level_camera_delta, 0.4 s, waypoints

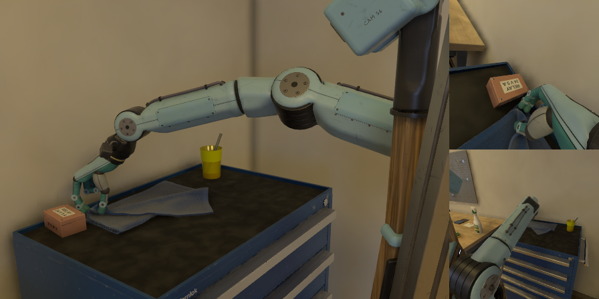R -324 421 1039, 0 100 -1, -98 0 17, 25, tips 15 27 125, 23 67 125, 6 67 125, -10 41 64, -21 39 58. Camera 449, 0 26 97, 100 1 0

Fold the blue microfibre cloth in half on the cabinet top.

R496498502502507509504t500497499i500503500m500503500r500500502l501500501
